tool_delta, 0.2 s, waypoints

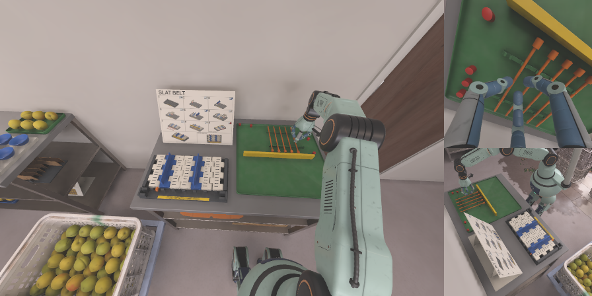R 432 643 564, 0 100 0, -100 0 6, 22, tips 0 -19 147, 17 9 146, -16 9 146. Base. Head 2 53. Camera 1498, 0 79 61, 100 0 0

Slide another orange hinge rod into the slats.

R502500520500500500501t500500500i500500500m500500500 B500500500
